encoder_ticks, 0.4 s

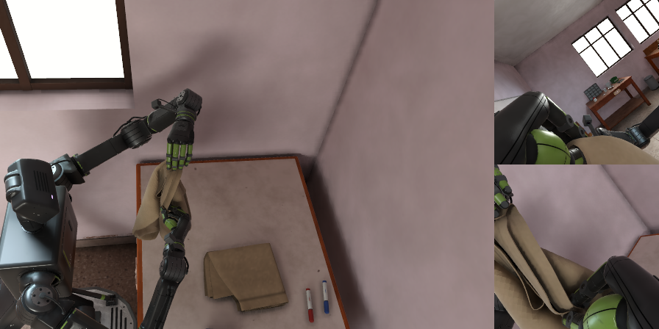R joints 64 32 -39 109 105 -52 63, 414 34 469, -50 85 -16, 86 51 0, 0, tips 16 38 125, 22 50 126, 8 50 126, -12 47 122, -28 49 110. L joints 102 27 -42 59 141 -92 -38, 436 88 626, -17 -63 -76, 19 73 -65, 0, tips 17 -37 126, 22 -53 127, 4 -51 126, -12 -47 122, -28 -49 109. Torso joints 462. Base. Camera 399 -751 1673, 20 61 -77, 98 -16 13
2773,2412,1610,3283,3239,1459,2760,0,16,38,125,22,50,126,8,50,126,-12,47,122,-28,49,110,3212,2358,1566,2723,3651,998,1613,0,17,-37,126,22,-53,127,4,-51,126,-12,-47,122,-28,-49,109,462,0,0,2048

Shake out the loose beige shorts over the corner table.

2800,2414,1608,3287,3214,1453,2749,0,21,79,102,19,27,114,5,37,119,-12,47,122,-28,49,110,3208,2370,1567,2734,3646,1001,1616,0,21,-79,102,18,-26,113,5,-38,119,-12,-47,122,-28,-49,109,462,0,0,2048
